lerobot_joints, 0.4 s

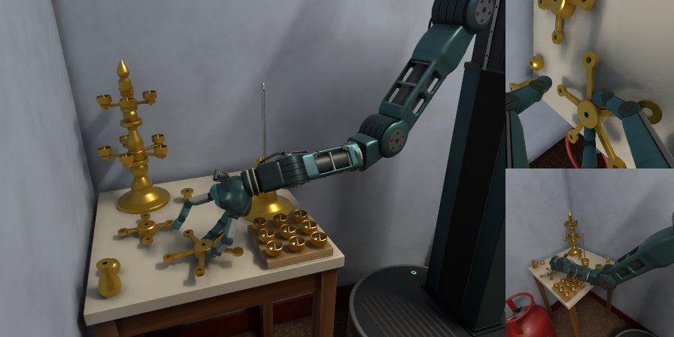R joints -12 33 58 -58 -27 -110, 741 77 760, 61 -1 -79, -76 29 -59, 66, tips 0 -66 153, 12 7 156, -38 22 153. Torso joints 566. Base. Camera 826 812 1252, -24 -88 -41, -96 28 -3
{"j1.pos": -12.0, "j2.pos": 32.7, "j3.pos": 58.2, "j4.pos": -57.5, "j5.pos": -27.2, "j6.pos": -110.0, "grip.pos": 45, "thumb_x.pos": 0.0, "thumb_y.pos": -65.5, "thumb_z.pos": 152.5, "index_x.pos": 11.9, "index_y.pos": 6.9, "index_z.pos": 155.8, "middle_x.pos": -38.4, "middle_y.pos": 22.2, "middle_z.pos": 152.9, "t1.pos": 566.2, "forward.pos": 0.0, "left.pos": 0.0, "turn_left.pos": 0.0}

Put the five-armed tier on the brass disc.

{"j1.pos": -12.7, "j2.pos": 32.6, "j3.pos": 63.4, "j4.pos": -56.3, "j5.pos": -33.9, "j6.pos": -111.7, "grip.pos": 35, "thumb_x.pos": 0.0, "thumb_y.pos": -65.7, "thumb_z.pos": 152.5, "index_x.pos": 1.6, "index_y.pos": 1.3, "index_z.pos": 150.7, "middle_x.pos": -24.9, "middle_y.pos": 14.1, "middle_z.pos": 149.8, "t1.pos": 566.4, "forward.pos": 0.1, "left.pos": 0.0, "turn_left.pos": 0.0}
